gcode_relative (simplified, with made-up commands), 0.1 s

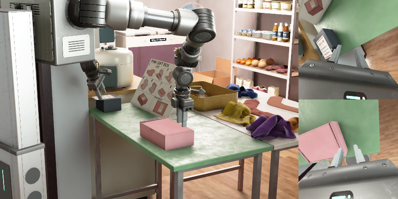R 516 -267 134, 11 10 -99, -37 -92 -13, 34. L 603 361 134, 48 10 -87, -79 -38 -48, 43. Base. Camera -925 -1476 707, 70 68 -24, 70 -72 0

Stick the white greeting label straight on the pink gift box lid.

T1 G91 G1 X2.4 Y-5.5 Z0.1 A0.0 B-0.3 C1.5 S33.7
T2 G91 G1 X4.2 Y25.1 Z0.8 A3.7 B-1.9 C-4.6 S36.1
